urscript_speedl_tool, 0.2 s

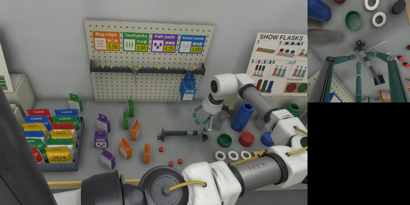R 297 834 685, -1 99 15, -83 8 -56, 30, tips 0 -16 199, 29 17 200, -14 7 200. Base. Camera 925, 6 72 70, 100 -9 0

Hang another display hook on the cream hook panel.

speedl(in_tool([0.016, 0.011, 0.099, 0.00, 0.00, 0.04]), a=5)
rq_move(210)
set_thumb([0.000, 0.000, 0.000])
set_index([0.000, 0.000, 0.000])
set_middle([0.000, 0.000, 0.000])
set_base([0.000, 0.000, 0.00])
